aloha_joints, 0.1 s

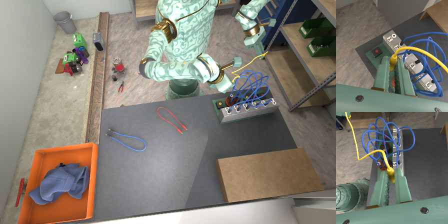R joints 112 56 -76 73 -93 108 -75, 537 -306 450, 27 62 -74, 92 -40 -1, 11. L joints 119 10 -93 95 -143 110 56, 526 0 373, 66 9 -75, 12 -99 0, 10. Torso joints 392. Base. Camera 687 -752 1028, -37 27 -89, 70 71 -7
[2.080, 0.173, -1.625, 1.663, -2.502, 1.925, 0.979, 0.09, 1.955, 0.979, -1.323, 1.268, -1.620, 1.888, -1.306, 0.10, 0.392, 0.000, 0.000, 0.000]

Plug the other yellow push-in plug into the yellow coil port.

[2.078, 0.178, -1.626, 1.680, -2.506, 1.928, 0.989, 0.00, 1.943, 1.009, -1.308, 1.336, -1.610, 1.866, -1.260, 0.00, 0.392, 0.000, 0.000, 0.000]
